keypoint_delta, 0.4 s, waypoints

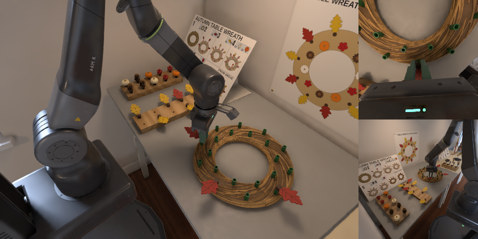R 66 550 509, 0 100 1, -44 1 -90, 13. Base. Camera 618, -2 67 74, 100 3 0

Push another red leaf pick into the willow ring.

R500504500507499513494499486 B500500500
